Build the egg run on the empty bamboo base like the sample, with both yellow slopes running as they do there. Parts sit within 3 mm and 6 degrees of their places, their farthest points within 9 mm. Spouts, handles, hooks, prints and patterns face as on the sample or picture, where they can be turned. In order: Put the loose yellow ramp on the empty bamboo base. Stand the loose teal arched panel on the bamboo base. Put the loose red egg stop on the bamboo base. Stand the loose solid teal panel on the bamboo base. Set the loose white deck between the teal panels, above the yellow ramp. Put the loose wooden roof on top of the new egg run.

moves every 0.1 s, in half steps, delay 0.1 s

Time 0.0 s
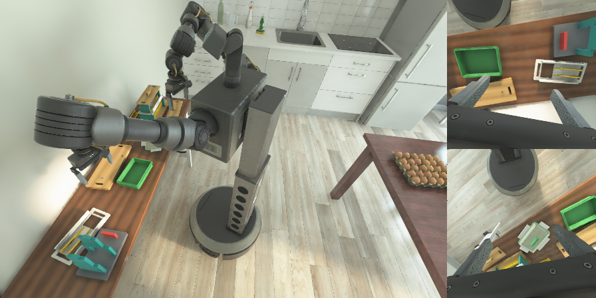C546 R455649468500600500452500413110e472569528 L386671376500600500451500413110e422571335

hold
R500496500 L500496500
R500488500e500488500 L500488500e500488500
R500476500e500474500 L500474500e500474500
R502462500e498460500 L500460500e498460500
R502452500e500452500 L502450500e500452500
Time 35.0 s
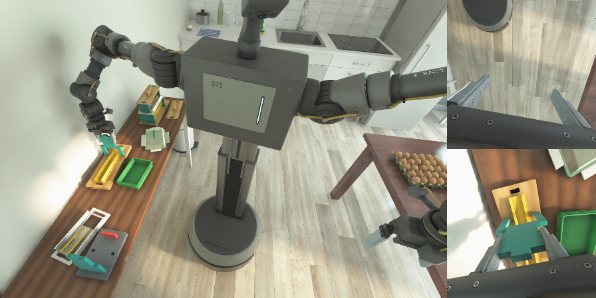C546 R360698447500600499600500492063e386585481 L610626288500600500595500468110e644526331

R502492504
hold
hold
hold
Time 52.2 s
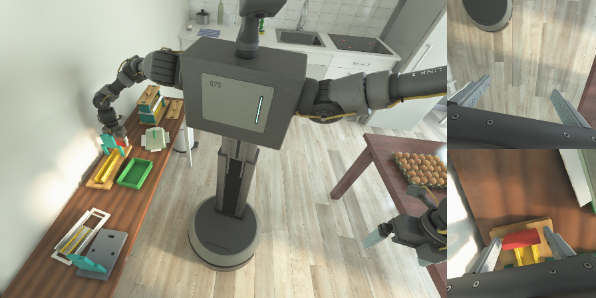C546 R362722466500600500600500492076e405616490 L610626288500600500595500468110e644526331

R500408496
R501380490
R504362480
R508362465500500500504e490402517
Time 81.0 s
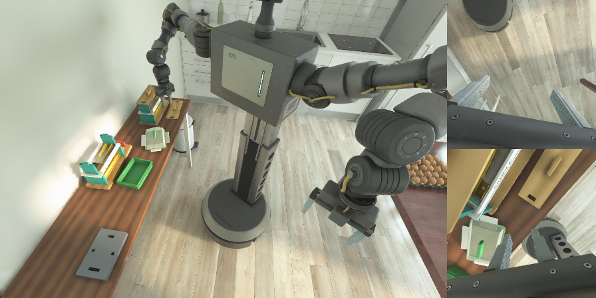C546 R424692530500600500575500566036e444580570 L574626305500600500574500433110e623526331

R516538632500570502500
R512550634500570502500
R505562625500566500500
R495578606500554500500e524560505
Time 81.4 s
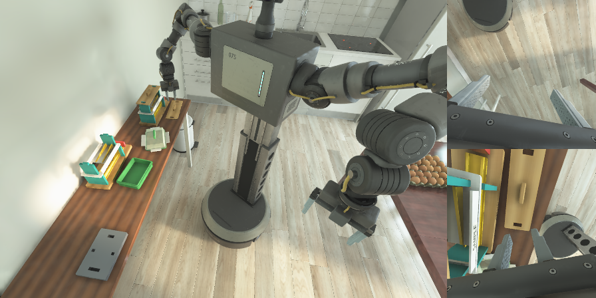C546 R427699554500600500596500528036e459581576 L575626305500600500574500433110e623526331

R489586585502544500500e528594499
R490578553502528500500e539606496
R495558526e539594492
R501534506e527560493
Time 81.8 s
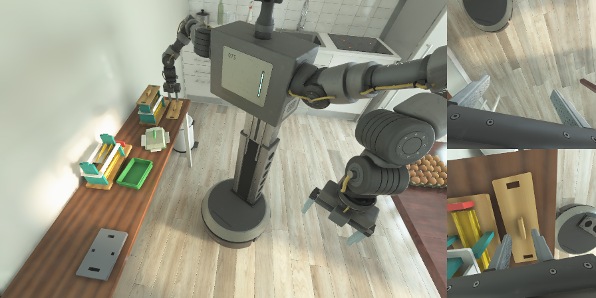C546 R425714571500600500600500497036e464596576 L574625305500600500574500433110e623526331

hold
hold
R498498500500500500500
hold
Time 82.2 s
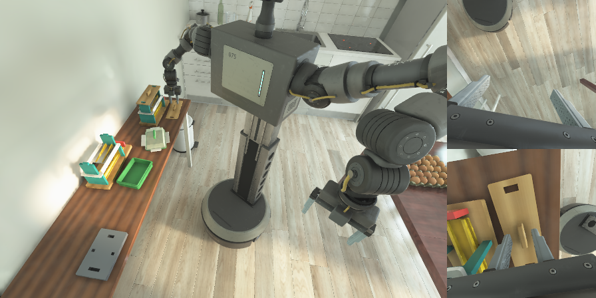C546 R426719572500600500600500496036e468604575 L575626305500600500574500433110e623526331

hold
R500512502e506518497
R498524500e513538491
R498538500e520558486
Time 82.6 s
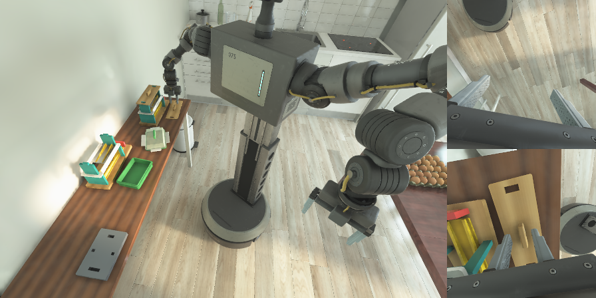C546 R425719572500600500600500496036e468605575 L574626305500600500574500433110e623526331

R500542500e518562482
R500540500e514556481
R500528500500500500464e509536487
R502516500
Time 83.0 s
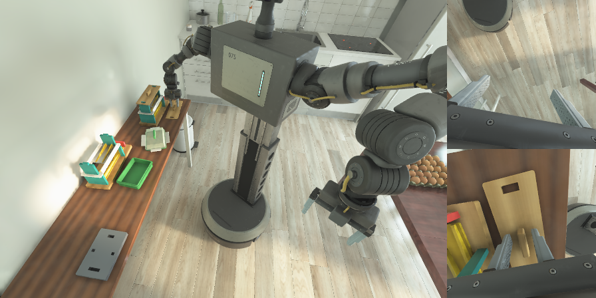C546 R425726572500600500600500496036e471616572 L574625305500600500574500433110e623526331

R502506500
hold
hold
R498500500
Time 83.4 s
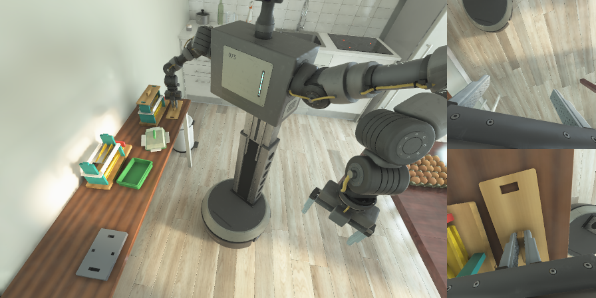C546 R425729572500600500600500496012e471618571 L575626305500600500574500433110e623526331

hold
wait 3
R500486500
R500468498
R501434492
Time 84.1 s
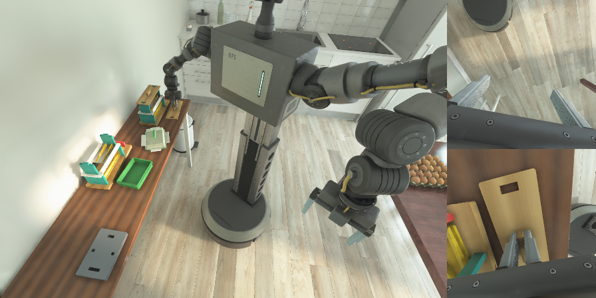C546 R425728572500600500600500496012e471618571 L574626305500600500574500433110e623526331

R504410482
R505410474
R505430472e517462514
R502462480e510486505
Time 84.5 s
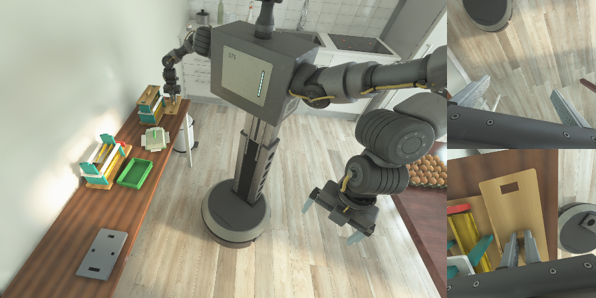C546 R425714570500600500600500496012e474608576 L574626305500600500574500433110e623526331

Re504494502
hold
hold
hold
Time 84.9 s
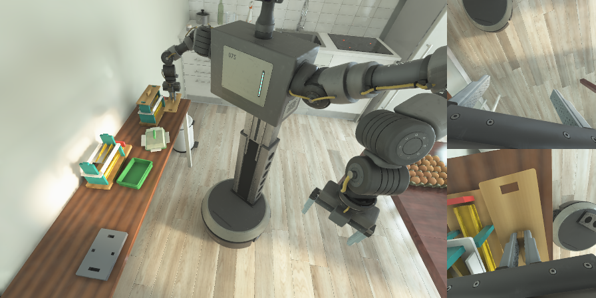C546 R426709567500600500600500496012e475605576 L574626305500600500574500433110e623526331

R500486482
R498470462
R495448431
R492432409
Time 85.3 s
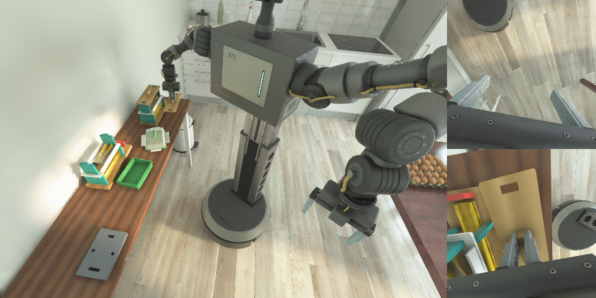C546 R426707564500600500600500496012e475604577 L574625305500600500574500433110e623526331

R489420392e452452501
R486416384e430442497
R483418379e401428485
R479424377500502498500e380422473
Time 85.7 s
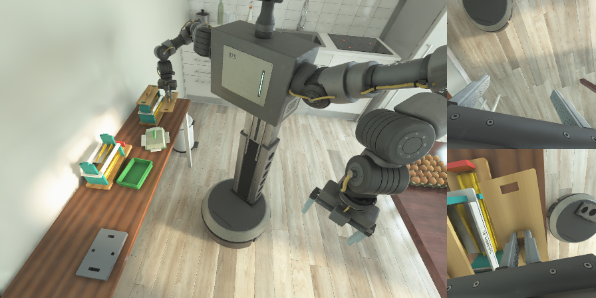C546 R424693546499600500600501496012e468596577 L575625305500600500574500433110e623526331

R475430373498502498500e376448457
R470436368e379476447
R460444369e376490432
R451454372500502500500e368490413
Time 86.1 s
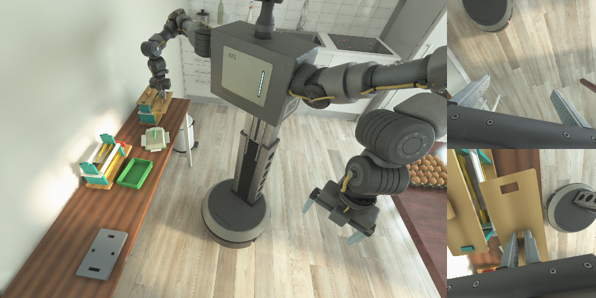C546 R419679522500600500600500495012e446586570 L574626305500600500574500433110e623526331

R441466371e368488399
R431476370
R425484371
R421490373500502500500
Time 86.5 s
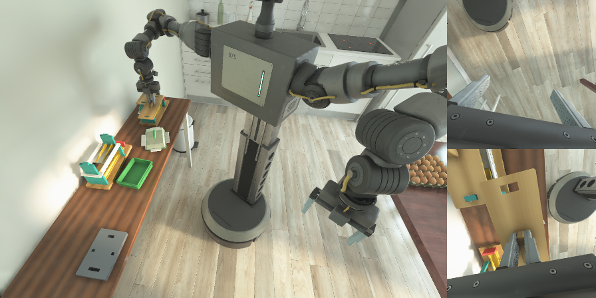C546 R409672498500600500600500494012e421584553 L574626305500600500574500433110e623526331

R419496377
R416500378e429484376
R416502380e437484375
R412504382498502502500e449484376
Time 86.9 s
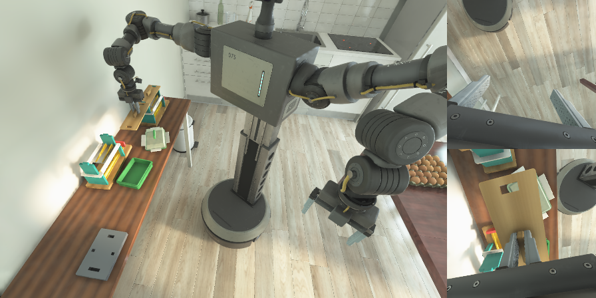C546 R393671474501600501600499493012e404581529 L574626305500600500574500433110e623526331

R412508382
R412510384500502502500
R412516384
R411520388
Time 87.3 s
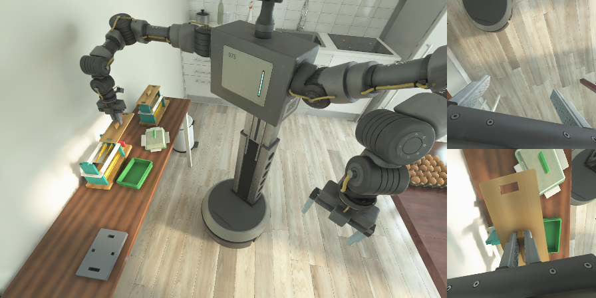C546 R377672452501600500600499492012e395579504 L574626305500600500574500433110e623526331

R420528401
R431532414
R454534445
R475532471
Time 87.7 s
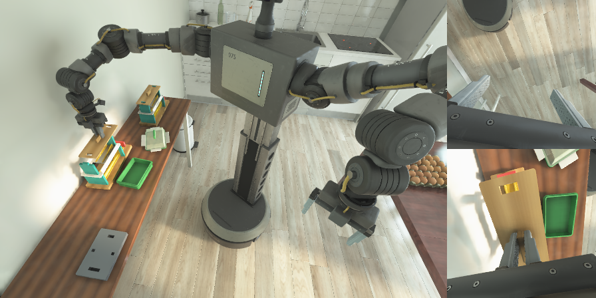C546 R362677432501600500600499492012e394584477 L574626305500600500574500433110e623526331

R489520493500502502500
hold
hold
hold
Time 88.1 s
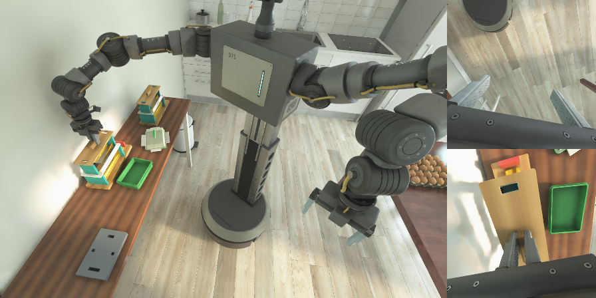C546 R359681428500600500600500492012e395587470 L574626305500600500574500433110e623526331

hold
R500502500
R502508500
R502512500498498500500
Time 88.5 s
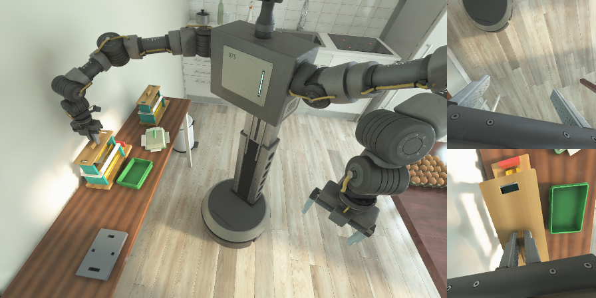C546 R358682428500600500600500492012e395587470 L574626305500600500574500433110e623526331

R502514500
R500512500
R500512500
R500512498
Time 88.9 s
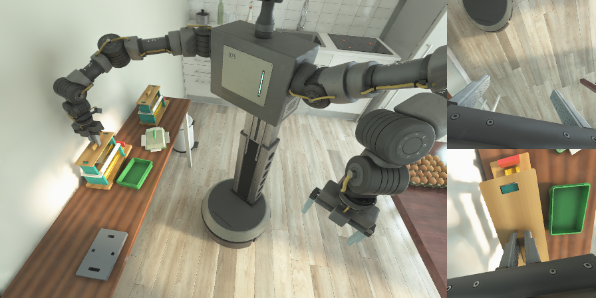C546 R359684428500600499600500492012e395589470 L574626305500600500574500433110e623526331

R500512500
R500512500
R500514502
R500500500
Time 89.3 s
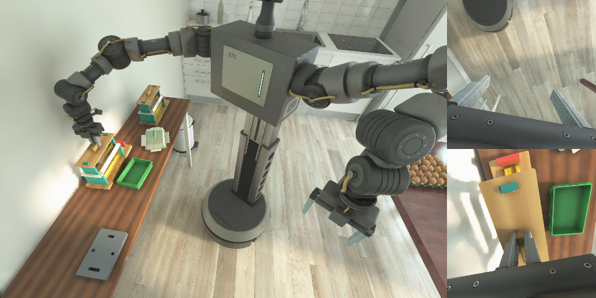C546 R359686428500600499600500492012e396590469 L575626305500600500574500433110e623526331

hold
hold
hold
hold
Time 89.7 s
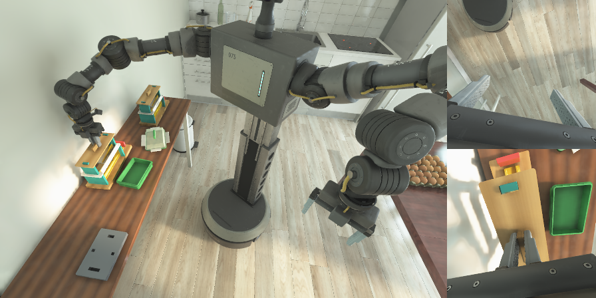C546 R359686428500600499600500492012e396590469 L574626305500600500574500433110e623526331

hold
R500500502500500500524
R500500502
hold
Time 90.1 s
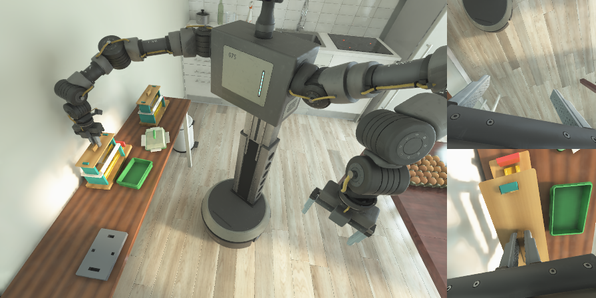C546 R359686428500600499600500492012e396590469 L575626305500600500574500433110e623526331

hold
hold
R500490500
R500480500
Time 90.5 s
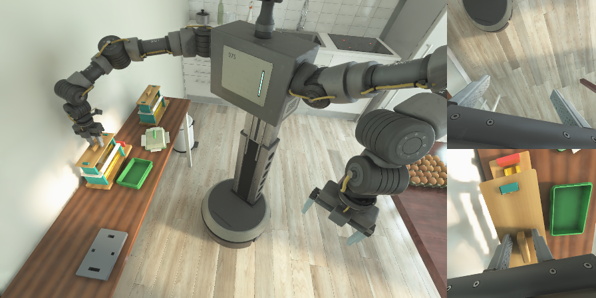C546 R359686428500600499600500492036e396590470 L574626305500600500574500433110e623526331

R500462500
R502448500
R512432497
R529422495e493448527
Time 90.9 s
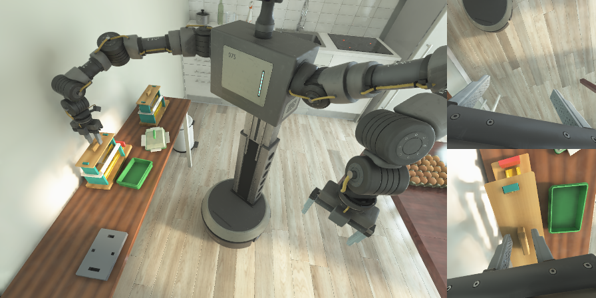C546 R359680428500600499600500492036e395586471 L574626305500600500574500433110e623526331

R549424493e497440532
R565434493e499438530
R565448495e499448526
R553462496e502462516
